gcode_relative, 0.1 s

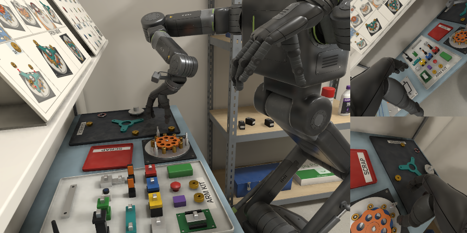R 375 -202 821, 7 4 -100, 39 -92 -1, 70, tips 15 6 125, 23 92 126, 6 90 125, -10 40 66, -21 39 59. L 303 262 1052, -1 0 -100, -91 41 1, 96, tips 15 12 123, 21 -106 124, 4 -106 125, -13 -107 122, -28 -104 102. Base. Camera 648 648 1185, -34 -86 -38, -92 38 -4

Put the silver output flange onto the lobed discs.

T1 G91 G1 X0.6 Y-23.4 Z-1.0 A-0.1 B0.2 C1.2 S49.5
T1 M100 (thumb) 0.0 3.7 0.0
T1 M100 (index) 0.0 -3.9 0.3
T1 M100 (middle) 0.0 -3.8 0.0
